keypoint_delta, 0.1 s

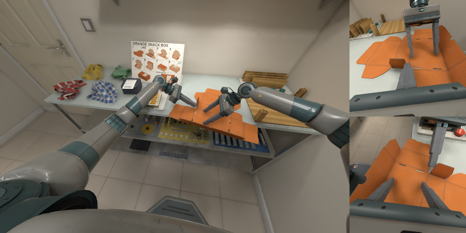R 188 529 474, -57 81 10, 17 0 98, 92. L 123 510 561, 84 53 -15, -18 0 -98, 0. Base. Head 10 48. Camera 1398, 0 74 67, 100 0 0

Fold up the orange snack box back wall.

R499503500501501500501502500 L493496502499500501499500501 B500500500 E501500
